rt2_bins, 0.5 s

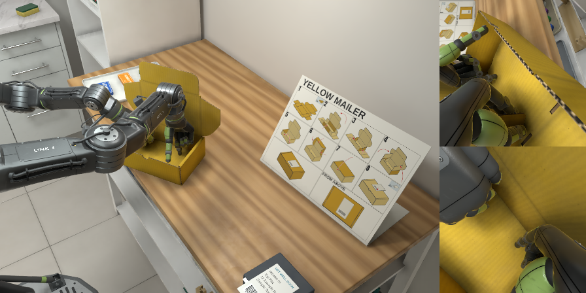R 592 -83 901, -31 -37 -87, 65 59 -48, 68, tips 15 -12 123, 14 99 125, 6 44 75, -10 40 66, -22 39 60. L 547 53 880, 36 25 -90, -45 89 7, 2, tips 17 -34 125, 21 -50 125, 4 -52 124, -12 -47 121, -27 -49 109. Base. Camera 170 -977 1761, 42 64 -65, 83 -55 0

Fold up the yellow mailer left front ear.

0 128 128 126 128 127 128 57 128 128 128 129 134 126 128 128 128 128 128 128 128 128 128 128 128 128 128 128 128 255 128 128 128 128 128 128 128 128 128 128 128 128 128 128 128 128 128 128
